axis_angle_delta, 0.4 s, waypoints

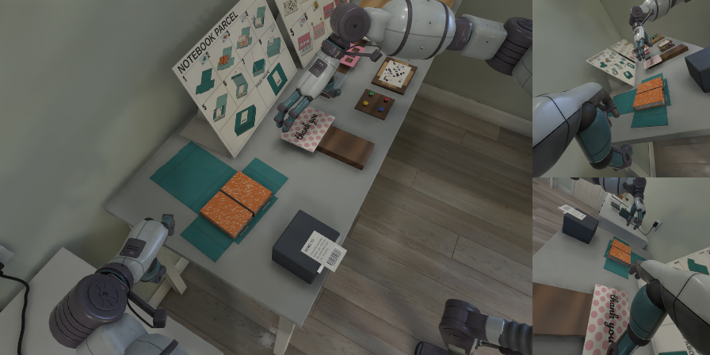R 772 -315 87, 0 0 -100, 39 92 0, 119, tips 22 -44 131, 30 160 131, 5 160 132. L 896 204 92, 8 -26 -96, -29 92 -28, 40, tips 22 -17 146, 22 -99 146, 8 -54 93. Base. Camera 575 375 836, 24 -49 -84, -89 -45 1

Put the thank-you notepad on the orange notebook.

right position: -0.2 -0.1 -1.6; rotation: -0.02 0.03 1.00 11.0; gripper: 11.8; thumb: 0.0 0.6 0.5; index: 0.0 -0.9 0.8; middle: 0.0 -0.8 0.8
left position: -0.1 -0.1 0.0; rotation: -0.35 -0.06 -0.93 0.2; gripper: 4.1; thumb: 0.0 0.0 0.0; index: 0.0 0.0 0.0; middle: 0.0 0.1 0.1
base: 0.0 0.0 0.0
